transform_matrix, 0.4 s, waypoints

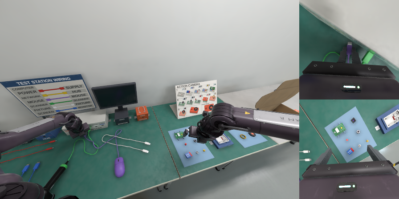R 497 -168 179, 34 0 -94, 0 -100 0, 110. L 444 606 15, 20 28 -94, 82 -57 0, 15. Base. Camera 139 21 708, 76 17 -63, 22 -98 0
right matrix: 0.939 0.000 0.344 0.497 0.001 -1.000 -0.003 -0.168 0.344 0.003 -0.939 0.179; gripper: 0.110
left matrix: 0.537 0.820 0.197 0.444 0.771 -0.572 0.281 0.606 0.343 0.001 -0.939 0.015; gripper: 0.015
base: 0.000 0.000 0.000

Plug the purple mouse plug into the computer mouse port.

left matrix: 0.714 0.650 0.259 0.435 0.611 -0.760 0.223 0.604 0.342 -0.001 -0.940 0.032; gripper: 0.008
